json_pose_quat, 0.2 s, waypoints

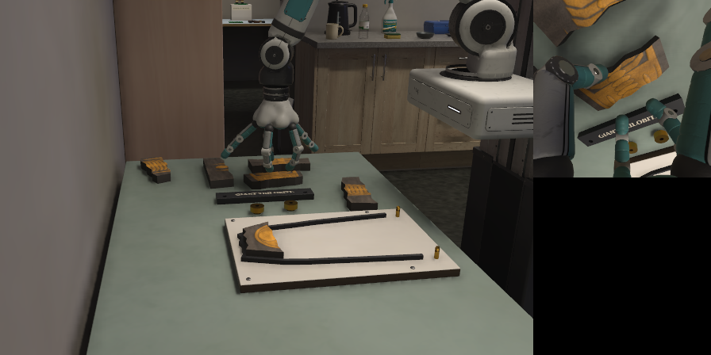R 467 -126 908, 0 0 -100, -13 99 0, 61, tips 0 -39 147, 112 -36 131, 23 31 147, -23 31 147, -113 -37 129. Base. Camera 691 1143 1332, -15 -93 -34, -99 16 1
{"arm": {"position": [0.467, -0.126, 0.908], "rotation": [0.001, 0.065, -0.998, 0.000], "gripper": 0.061, "thumb": [0.000, -0.039, 0.147], "index": [0.112, -0.036, 0.131], "middle": [0.023, 0.031, 0.147], "ring": [-0.023, 0.031, 0.147], "little": [-0.113, -0.037, 0.129]}, "base": [0.000, 0.000, 0.000]}

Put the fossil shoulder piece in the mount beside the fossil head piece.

{"arm": {"position": [0.469, -0.125, 0.891], "rotation": [0.002, 0.073, -0.997, 0.001], "gripper": 0.062, "index": [0.114, -0.037, 0.128], "middle": [0.022, 0.031, 0.147], "little": [-0.112, -0.037, 0.130]}}
